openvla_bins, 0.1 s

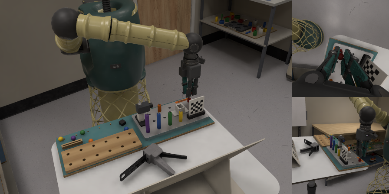R 196 -27 1207, 6 80 59, 40 52 -75, 15. Camera 785, -6 -81 -59

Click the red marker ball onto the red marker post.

128 130 128 128 129 129 18
